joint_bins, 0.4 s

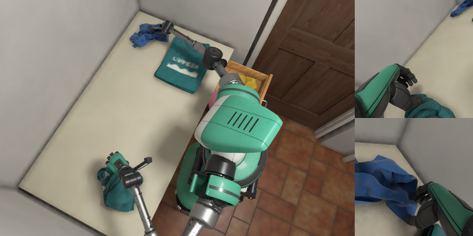R joints 68 54 -47 38 37 -64 59, 567 -682 817, 0 2 -100, 30 -96 -2, 39, tips 15 20 125, 21 74 125, 4 74 125, -12 74 122, -28 77 109. L joints 131 77 -117 128 77 -46 28, 489 191 989, 15 -7 -99, -85 49 -17, 32, tips 15 -23 124, 21 -70 125, 4 -71 125, -12 -71 121, -28 -73 109. Torso joints 215. Base. Camera 188 343 2187, 9 -34 -93, -95 -30 2

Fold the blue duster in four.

128 126 128 125 128 130 127 104 128 128 128 128 128 128 128 128 128 128 128 128 128 128 128 128 128 128 128 128 128 128 86 128 128 128 128 128 128 128 128 128 128 128 128 128 128 128 128 128 128 128
